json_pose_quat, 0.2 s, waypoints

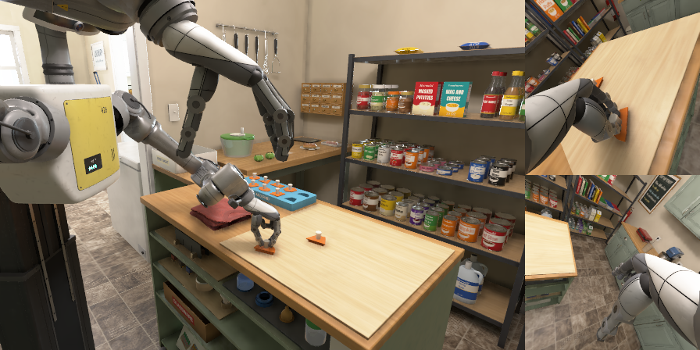R 532 -417 436, 0 0 -100, 100 0 0, 104, tips 9 -10 133, 25 112 135, 7 113 135, -11 113 131. L 575 60 41, 0 0 -100, -98 -17 0, 7, tips 16 -37 133, 26 -63 135, 6 -59 135, -11 -44 69. Base. Camera 578 -809 515, -2 96 -28, 100 2 0
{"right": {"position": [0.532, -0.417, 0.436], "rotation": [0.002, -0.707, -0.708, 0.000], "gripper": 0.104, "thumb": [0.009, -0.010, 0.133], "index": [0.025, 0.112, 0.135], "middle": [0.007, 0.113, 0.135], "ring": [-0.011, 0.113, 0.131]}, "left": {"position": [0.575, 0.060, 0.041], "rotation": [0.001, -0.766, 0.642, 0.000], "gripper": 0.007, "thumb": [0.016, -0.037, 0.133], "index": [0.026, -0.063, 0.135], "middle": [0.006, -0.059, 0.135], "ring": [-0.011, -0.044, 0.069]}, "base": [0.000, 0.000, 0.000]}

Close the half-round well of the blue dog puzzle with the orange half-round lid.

{"right": {"position": [0.532, -0.417, 0.435], "rotation": [0.002, -0.707, -0.708, 0.001]}, "left": {"position": [0.575, 0.061, 0.062], "gripper": 0.000, "thumb": [0.016, -0.043, 0.132], "index": [0.025, -0.057, 0.134], "middle": [0.006, -0.054, 0.134], "ring": [-0.011, -0.044, 0.066]}}
